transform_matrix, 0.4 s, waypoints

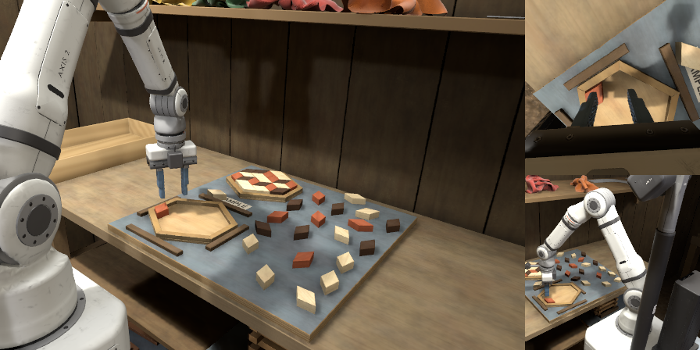R 495 176 75, 1 1 -100, 88 -47 0, 44. Base. Camera -115 -536 495, 75 55 -37, 60 -80 4
matrix: 0.468 0.884 0.008 0.495 0.883 -0.468 0.007 0.176 0.010 0.004 -1.000 0.075; gripper: 0.044
base: 0.000 0.000 0.000

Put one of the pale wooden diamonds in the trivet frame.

matrix: 0.350 0.937 0.010 0.611 0.937 -0.350 0.004 0.156 0.007 0.008 -1.000 0.072
